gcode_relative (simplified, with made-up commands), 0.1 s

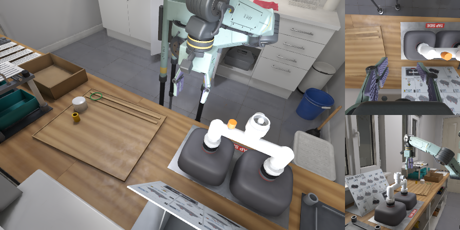R 641 118 303, 1 1 -100, 19 98 1, 71. Base. Camera 1087 167 659, -68 -15 -72, -29 95 7

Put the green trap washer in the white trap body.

G91 G1 X-7.5 Y-23.5 Z-11.6
